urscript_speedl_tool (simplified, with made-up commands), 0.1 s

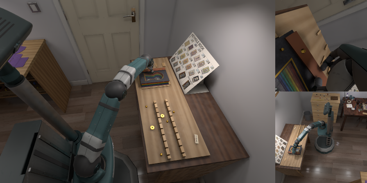R 110 740 831, 41 91 2, -5 0 100, 11, tips 17 28 107, 18 62 108, 6 45 64. Base. Camera 811, -1 77 63, 100 2 0

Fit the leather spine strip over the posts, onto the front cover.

speedl(in_tool([0.000, 0.000, 0.000, 0.00, 0.00, 0.00]), a=5)
rq_move(234)
set_thumb([0.000, 0.000, 0.000])
set_index([0.000, 0.000, 0.000])
set_middle([0.000, 0.000, 0.000])
set_base([0.000, 0.000, 0.00])
